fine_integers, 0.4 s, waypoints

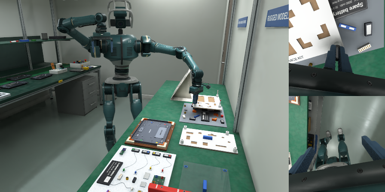R 393 -140 464, 0 0 -100, 0 -100 0, 110. L 520 502 102, 0 -1 -100, 55 -83 0, 8. Base. Camera 1828 -80 616, -94 15 -32, 16 99 0
39253,-14005,46446,31407,-1,-1,11000,51999,50187,10187,30025,9050,-87,768,0,0,0

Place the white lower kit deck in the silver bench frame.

39216,-14056,46447,31417,0,1,11000,55189,34708,10288,30262,8690,-40,0,-3,0,0
